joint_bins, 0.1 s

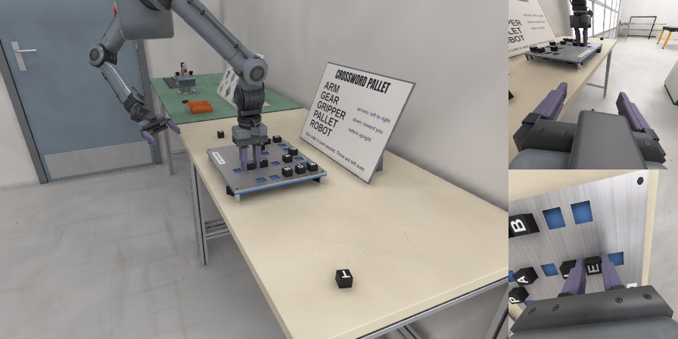R joints 75 100 -120 109 -46 -11 4, 207 -549 896, 0 0 -100, -100 0 0, 31. L joints -45 11 -48 93 -19 13 -47, 1 -183 894, 34 -92 -17, -93 -31 -18, 94. Torso joints 542. Base. Camera -100 -1391 1324, 32 84 -45, 93 -36 -2

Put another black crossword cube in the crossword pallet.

129 135 137 135 117 128 127 83 128 128 128 128 128 128 128 255 128 128 128 128
